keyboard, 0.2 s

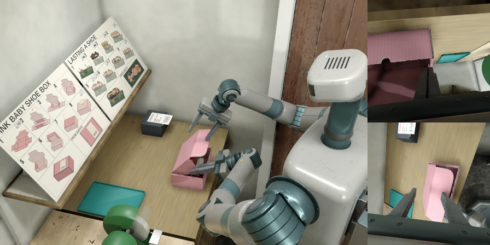R 26 1052 1229, -46 88 9, 86 47 -19, 69. L -4 1177 1132, -89 42 19, -20 3 -98, 2. Base. Camera 2159, -2 63 78, 100 4 0

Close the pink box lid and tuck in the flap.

R> a2 f22 k1 l6 L> x2
